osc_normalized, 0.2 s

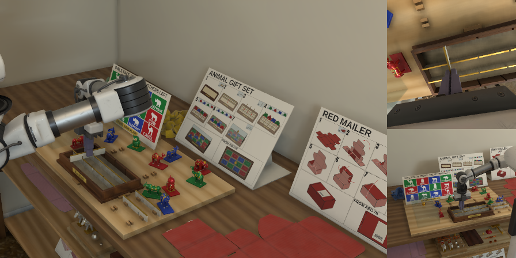R 618 221 71, -4 0 -100, 0 -100 0, 2. Base. Camera -77 -1132 913, 58 68 -44, 78 -62 5

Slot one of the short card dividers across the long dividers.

[-0.001, 0.002, -0.028, 0.009, -0.023, 0.000, 1.00, 0.000, 0.000, 0.000]
